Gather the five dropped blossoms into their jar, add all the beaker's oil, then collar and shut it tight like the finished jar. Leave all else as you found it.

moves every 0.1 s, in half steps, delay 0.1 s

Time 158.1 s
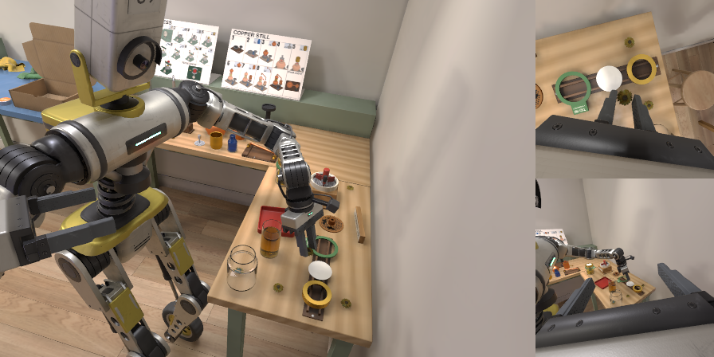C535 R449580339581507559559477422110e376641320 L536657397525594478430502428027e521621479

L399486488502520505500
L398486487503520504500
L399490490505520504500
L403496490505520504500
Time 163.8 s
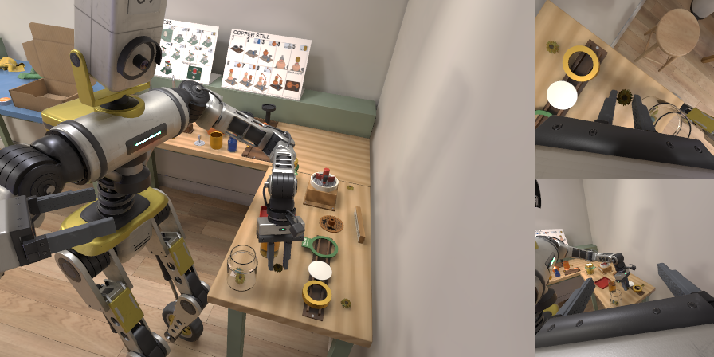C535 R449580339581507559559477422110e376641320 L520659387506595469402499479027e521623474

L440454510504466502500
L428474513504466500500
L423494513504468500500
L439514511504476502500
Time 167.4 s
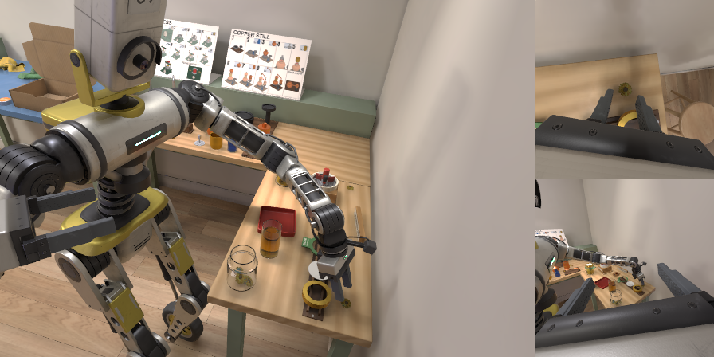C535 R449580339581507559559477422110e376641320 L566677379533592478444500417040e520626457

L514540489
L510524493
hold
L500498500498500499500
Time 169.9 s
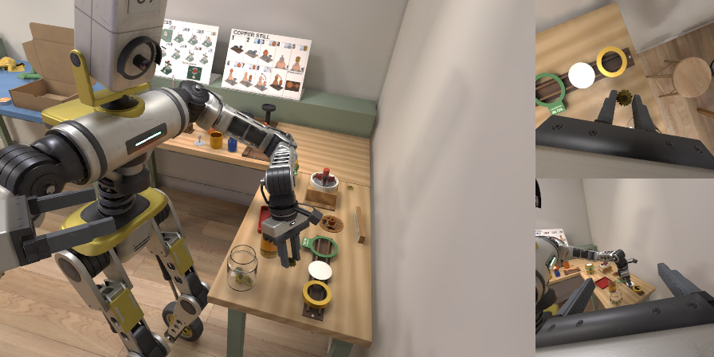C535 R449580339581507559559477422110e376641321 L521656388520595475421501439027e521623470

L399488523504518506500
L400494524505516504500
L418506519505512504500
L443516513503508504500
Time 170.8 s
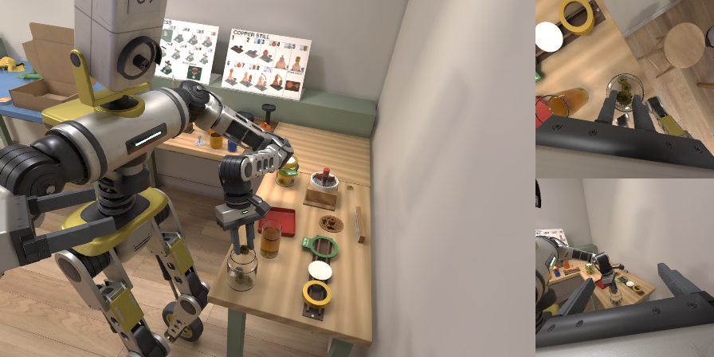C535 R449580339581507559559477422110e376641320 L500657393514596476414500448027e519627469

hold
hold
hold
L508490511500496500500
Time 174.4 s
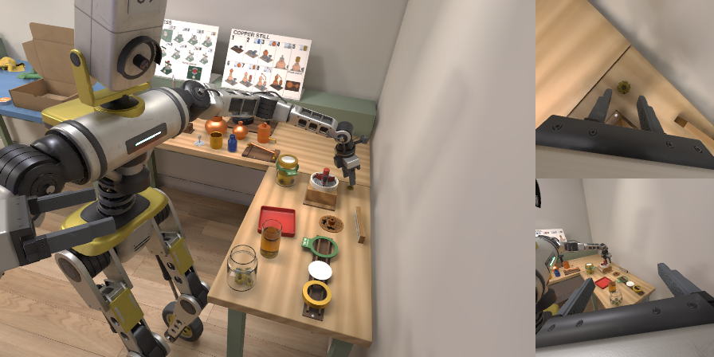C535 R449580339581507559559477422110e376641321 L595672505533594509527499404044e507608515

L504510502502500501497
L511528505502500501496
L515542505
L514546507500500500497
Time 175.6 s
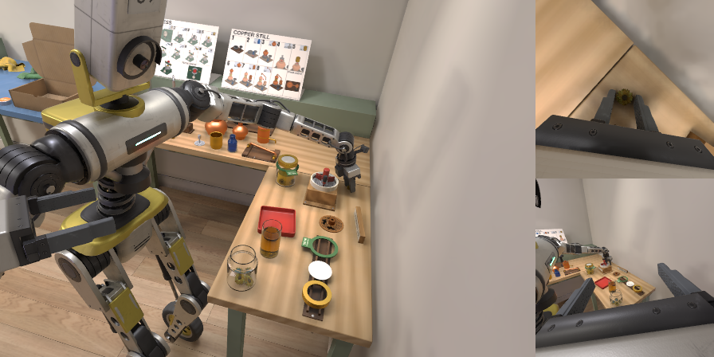C535 R449580339581507559559477422110e376641321 L598682507533594509527500404033e510614509

hold
L500500500500500500497
hold
L500500500500500500497
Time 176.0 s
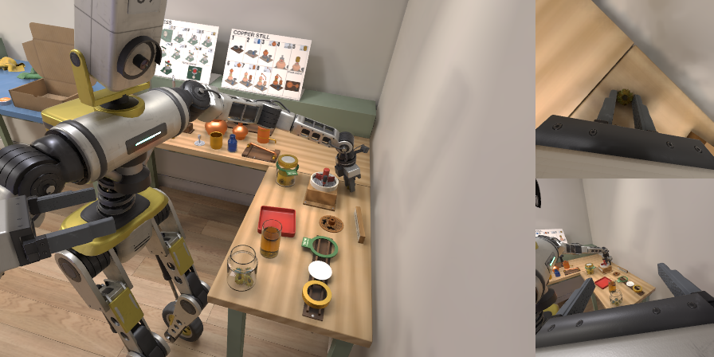C535 R449580339581507559559477422110e376641321 L598682507533594509527500404028e510614509

hold
hold
L500484500500504500500
L499452497501510498500
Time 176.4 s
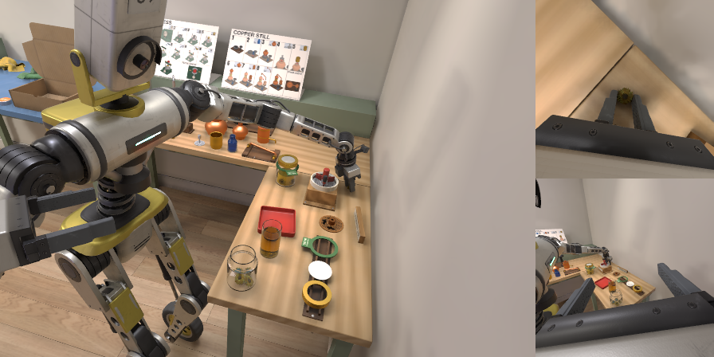C535 R449580339581507559559477422110e376641321 L598682507533594509527500404027e510613510

L495424487502518496500
L486408474502524496500
L477410454502530496500
L467420438501532498500
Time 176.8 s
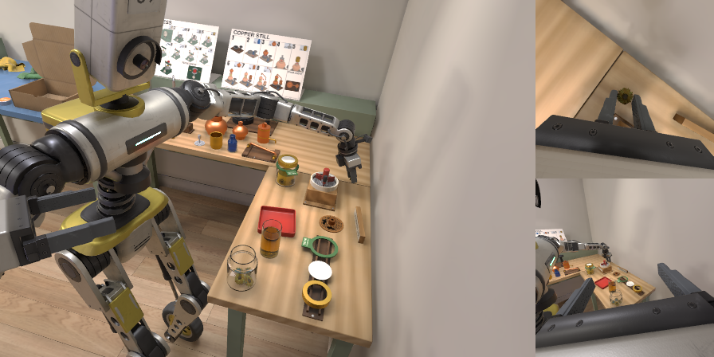C535 R449580339581507559559477422110e376641321 L596665503536593506512501401027e506605518

L459440423501530498500
L452458414504528497500
L446476408503528499500
L445490406503530499500
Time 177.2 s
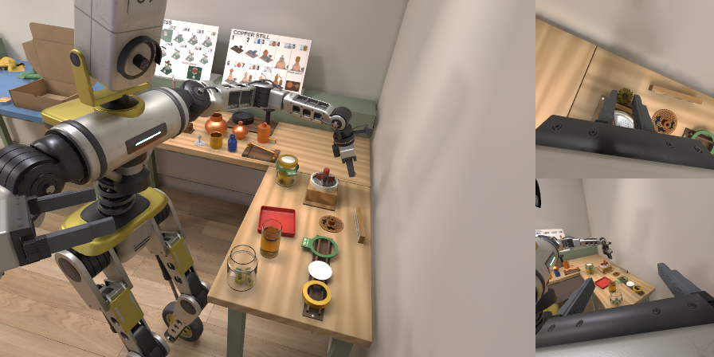C535 R449580339581507559559477422110e376641321 L585652483539592498486504401027e502600522

L443498405503528499500
L443502405503528499500
L441502404502528501500
L440502406502526501500
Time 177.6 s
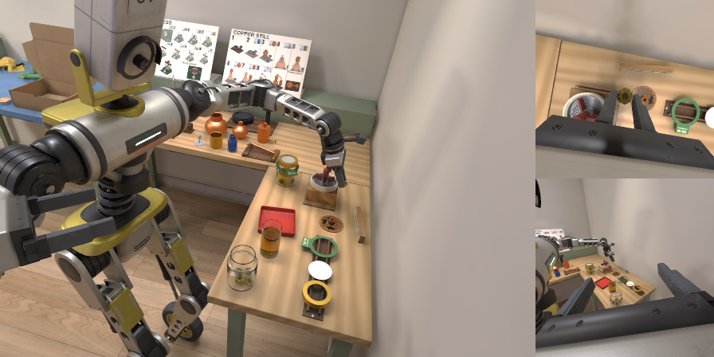C535 R449580339581507559559477422110e376641321 L573652464539592493468506406027e503602521

L439502409502524501500e519516478
L436500410503524504500e523516473
L432500413503524504500
L429500416501524503500
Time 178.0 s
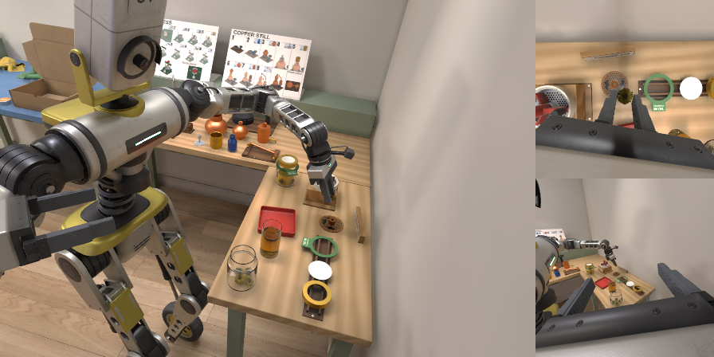C535 R449580339581507559559477422110e376641321 L559652444536593488450508414027e508606514

L426500417501524503500
L423500420503522504500
L418498424502520505500
L416496430502520505500
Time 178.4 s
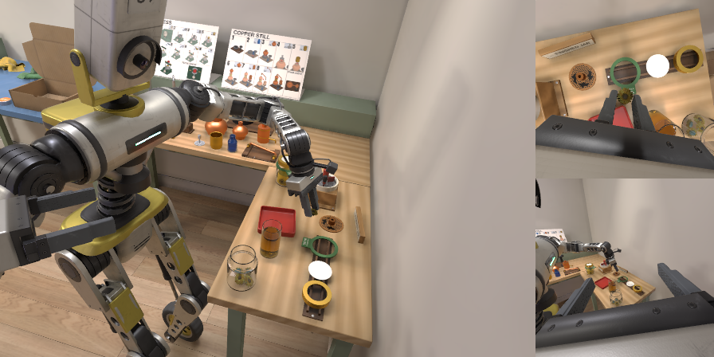C535 R449580339581507559559477422110e376641321 L542652426531594483436508424027e514613504

L412498432501520507500
L410498433501520507500
L409498435499520506500
L409498435499520506500
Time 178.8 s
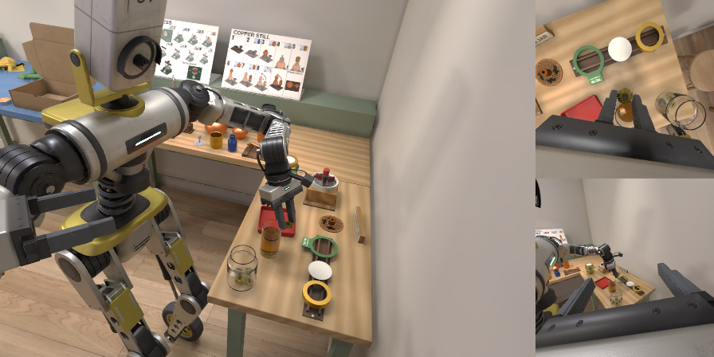C535 R449580339581507559559477422110e376641321 L520651409523595479423505436027e519619489

L411502436501518507500
L412506432501518507500e516508410
L425516438499516506500e511498424
L447528453498510504500e499508445
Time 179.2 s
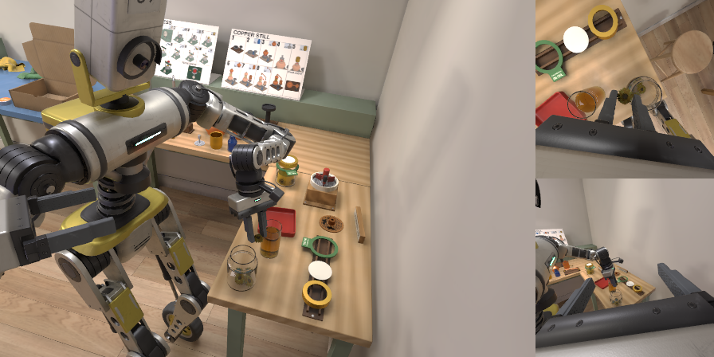C535 R449580339581507559559477422110e376641320 L503652396517596477416502446027e522622470

L470526470
L486512487
hold
hold
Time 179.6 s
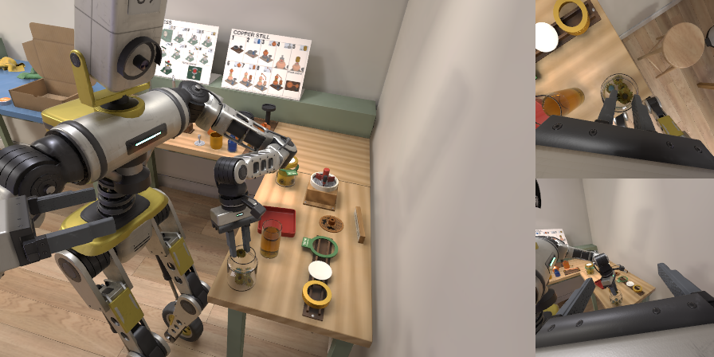C535 R449580339581507559559477422110e376641320 L497657391515596476414501448027e521624465

hold
L502500501500500500517
hold
hold
hold
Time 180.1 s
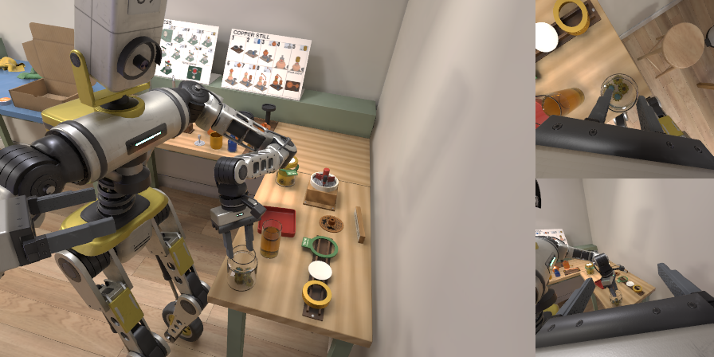C535 R449580339581507559559477422110e376641320 L498657391515596476414501448044e521624466

L498490499496504505500
L498470499490510511500
L496456498486516516500
L492454494480520519500
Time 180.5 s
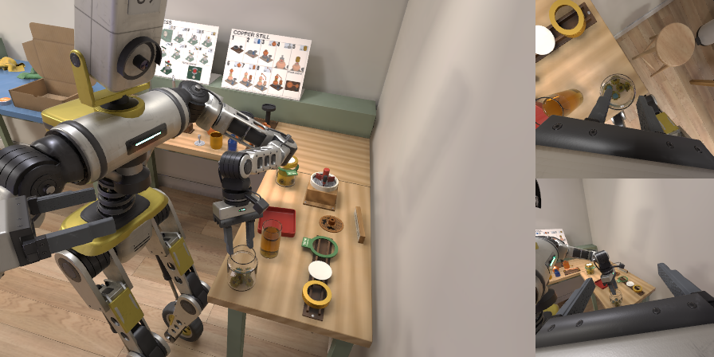C535 R449580339581507559559477422110e376641320 L497651391506595469411491455044e522622470

L489454490476520522500
L488454488478520523500
L487454485478520523500
L488454483476518522500
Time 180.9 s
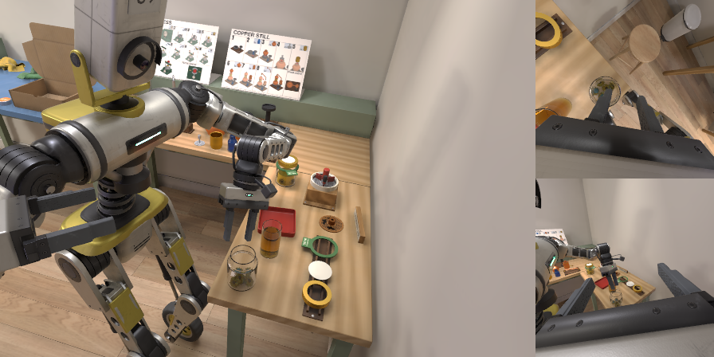C535 R449580339581507559559477422110e376642320 L494641388485588454409469472044e521622477

L487452485476518524504
L485450484477518525500
L485448484477518525505
L485446484476516524500
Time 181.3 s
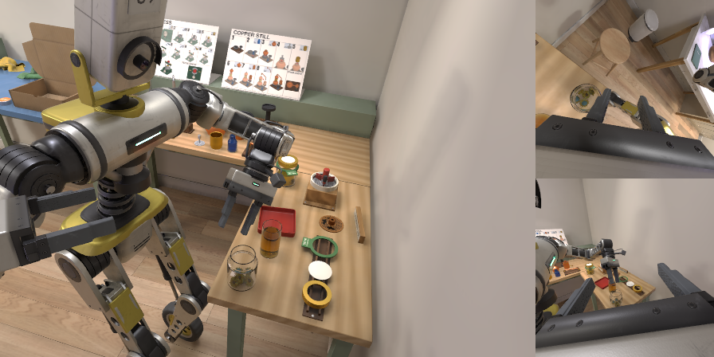C535 R449580339581507559559477422110e376642320 L491628384460571442415448494053e520623479

L486442487476514524505
L486438487476514524500
L489434490475514526505
L491430500477512527500
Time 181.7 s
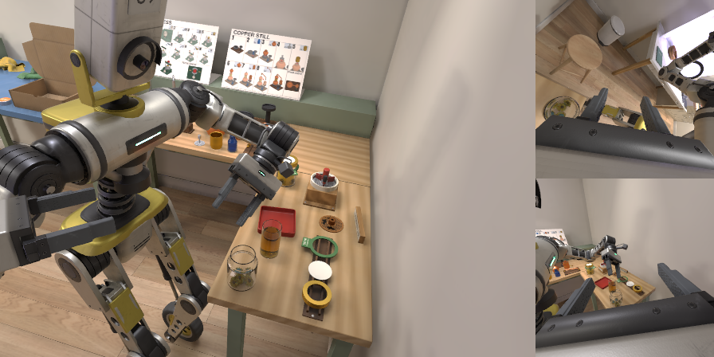C535 R449580339581507559559477422110e376641320 L489616382444553436425435512063e519626478

L502436523475510526508
L516456551473508525500
L528490573474502523509
L531528581478496518500
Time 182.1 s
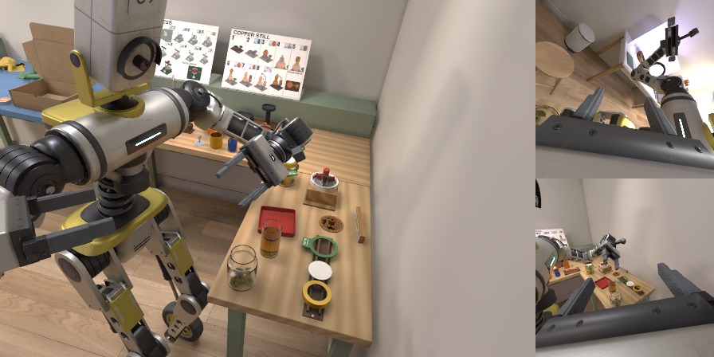C535 R449580339581507559559477422110e376641320 L492606392433528431439426529080e513631488

L532554579482490511509
L533568575486482502500e413520596
L532576568491476491508
L529576560495472482500
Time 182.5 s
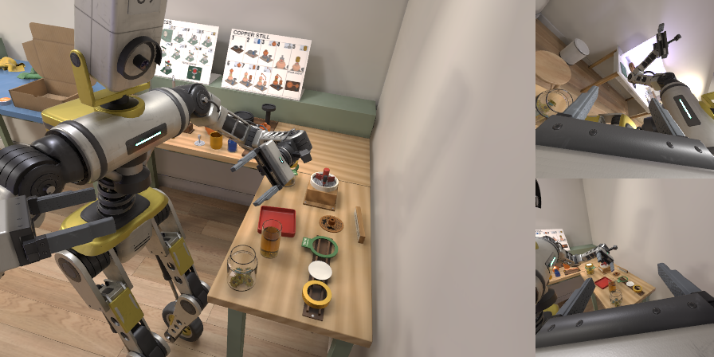C535 R449580339581507559559477422110e376641321 L499620409442518420437428530097e494635509

L528572553499472479500
L525564545502472477500
L523558540503472475500
L521554534503474475500
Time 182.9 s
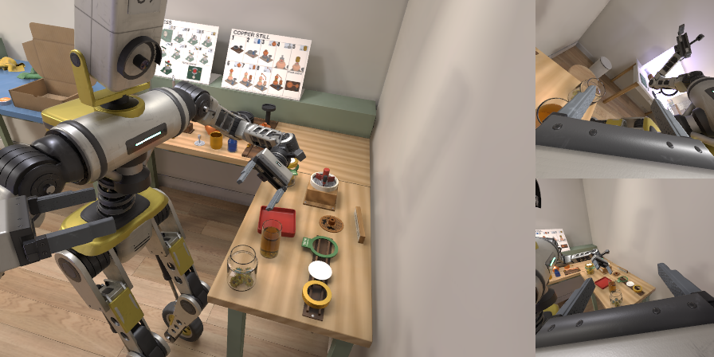C535 R449580339581507559559477422110e376641321 L505634419465526410420441514097e477633522

L521552532504474473500
L520548529504474473500
L518546528504474473500
L517546526505476471500
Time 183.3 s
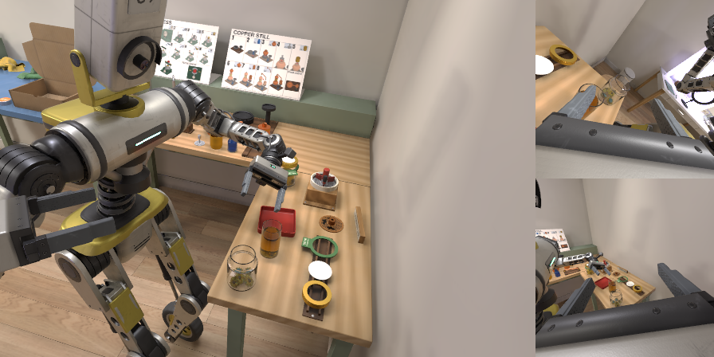C535 R449580339581507559559477422110e376641321 L509645426490532406409459496097e461634525

L516546523506476472500
L512544517505476471500
L509546513505478471500
L507546512505480469500
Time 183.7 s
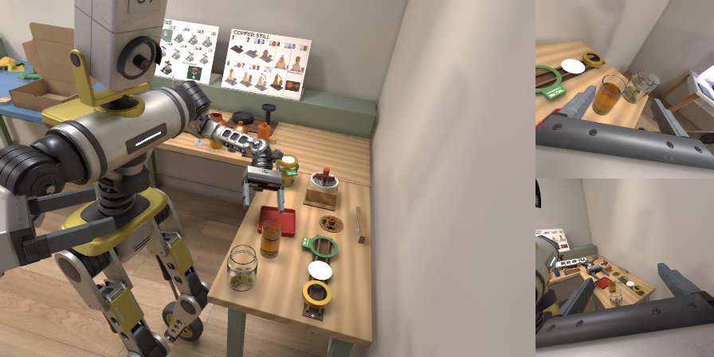C535 R449580339581507559559477422110e376641321 L512655430514536408404481478097e446636523

L505546509506480472500
L503544508504484478500
L501534507503490484500
L500520504502494492500
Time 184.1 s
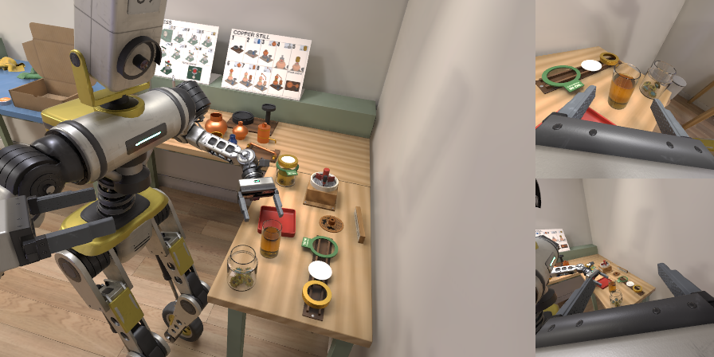C535 R449580339581507559559477422110e376641321 L513664432532534412406499466097e434639517

hold
L500502500
hold
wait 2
L507512486
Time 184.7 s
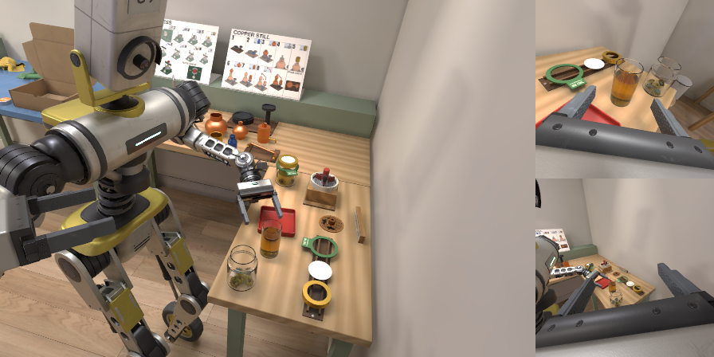C535 R449580339581507559559477422110e376641321 L513665432533534412406500465097e433639517

L512526470500500500497
L517526459e523532473
L518520451500498500496e526536468
L518518447
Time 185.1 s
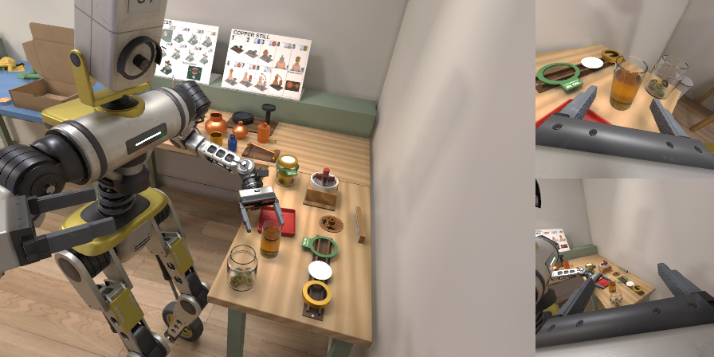C535 R449580339581507559559477422110e376641321 L516669425533534412406500465090e438646511

L520518448500500500496
L518514451
L514510460
L508506479
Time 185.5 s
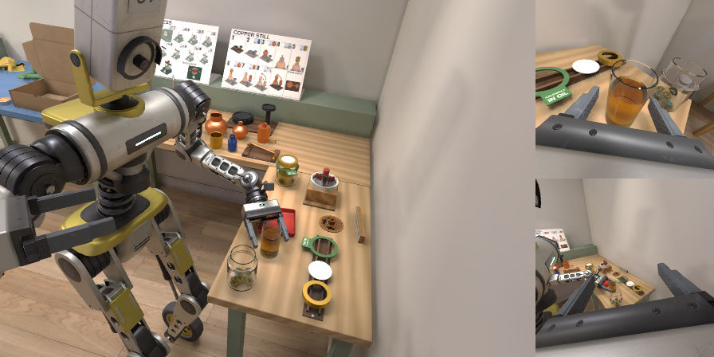C535 R449580339581507559559477422110e376641321 L520673414533534412406500465086e444652505

L503502495
hold
hold
L500500500500500500492
hold
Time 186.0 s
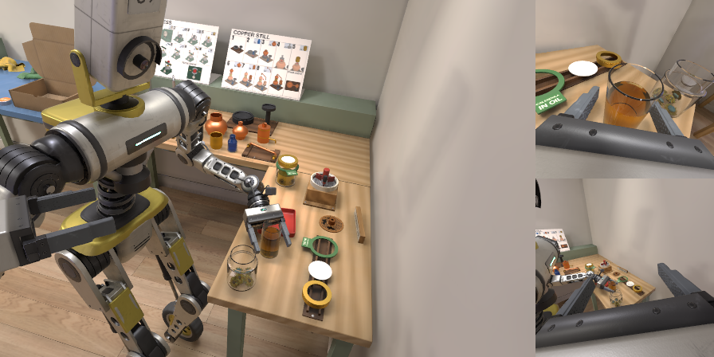C535 R449580339581507559559477422110e376641321 L521673412533534412406500465086e445653504

hold
L500500500500500500492
hold
L500500500500500500492
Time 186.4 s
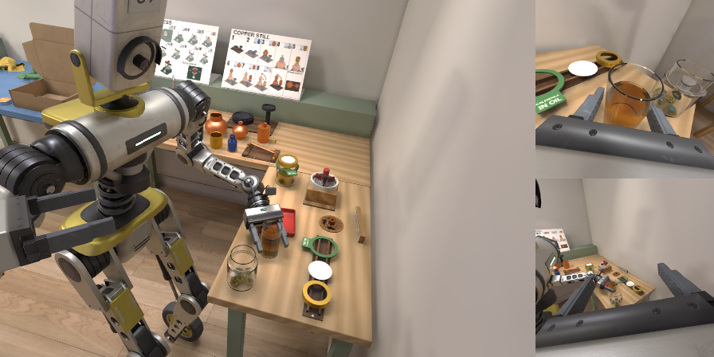C535 R449580339581507559559477422110e376641321 L521673412533534412406500465070e445653504

hold
L500500500500500500492
hold
L500500500500500500492
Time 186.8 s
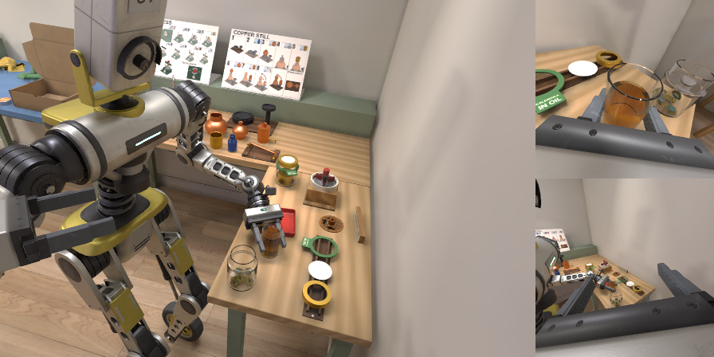C535 R449580339581507559559477422110e376641321 L521673412533534412406500465056e445653504

hold
hold
hold
hold
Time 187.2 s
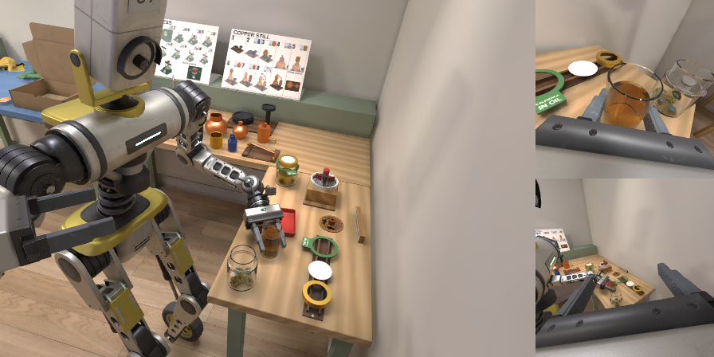C535 R449580339581507559559477422110e376641321 L521673412533534412406500465056e445653504

L500472496501500498500
L501444487503502495500
L505436476506506483500
L508442464507512470500
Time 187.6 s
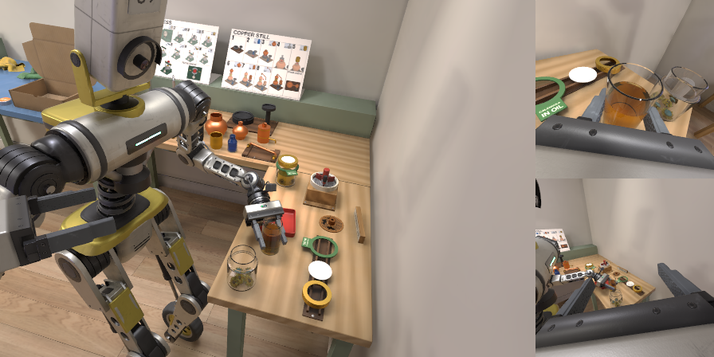C535 R449580339581507559559477422110e376641321 L521666410533534412406504466056e447654503

L509450451507514466500
L509458442509514467500
L506464439509512467500
L502472439508512468500
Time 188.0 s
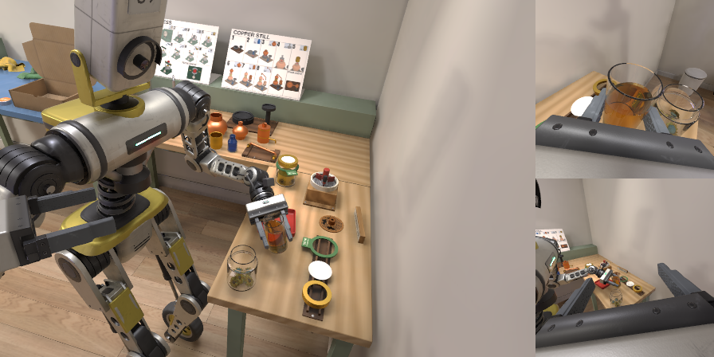C535 R449580339581507559559477422110e376641321 L523655397533532411408533478056e457658496

L489484448507512470500
L477492459506512474500
L482496478503508484500
hold
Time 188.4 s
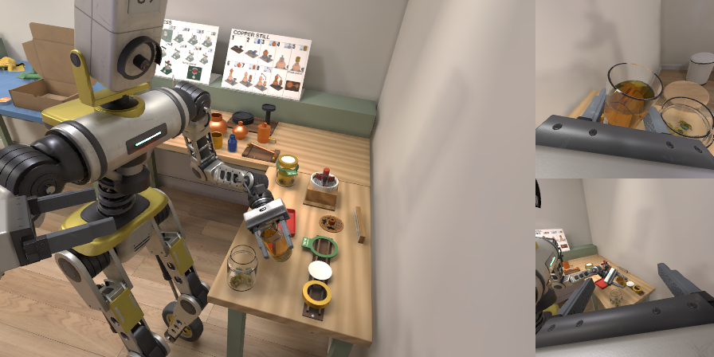C535 R449580339581507559559477422110e376641321 L520653388531530410414549486056e460659491

L500500500
hold
hold
hold
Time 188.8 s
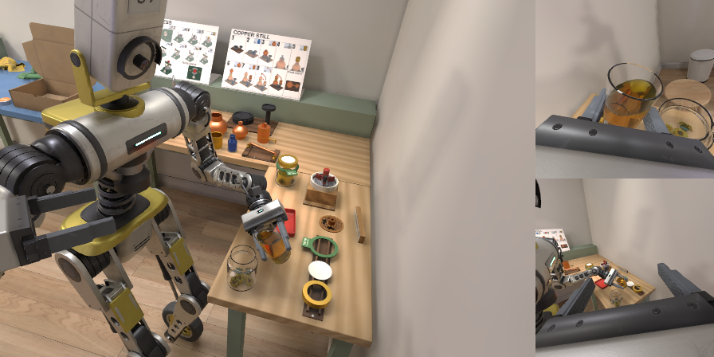C535 R449580339581507559559477422110e376641321 L520653388531530410415550487056e460659491

hold
hold
hold
hold
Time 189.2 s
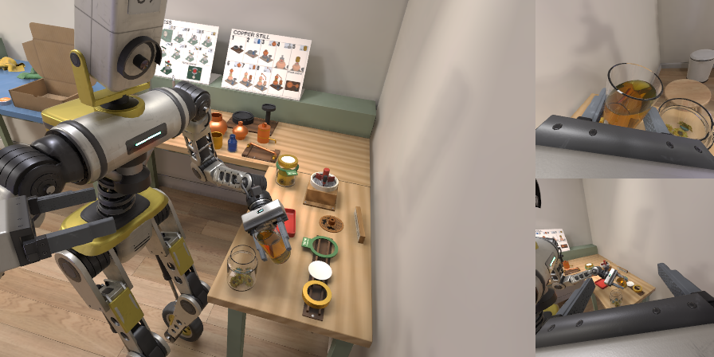C535 R449580339581507559559477422110e376641321 L520653388531530410414550487056e460659491

hold
hold
hold
hold
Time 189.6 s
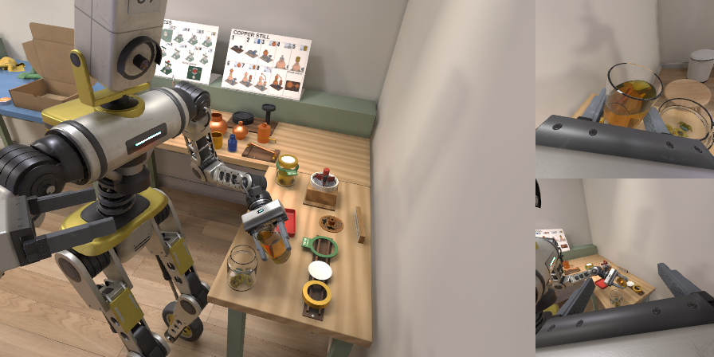C535 R449580339581507559559477422110e376641321 L520653388531530410414550487056e460659491

L499496502501500487500
L497492501504500473500
L498494499505500469500
L500498500505500471500
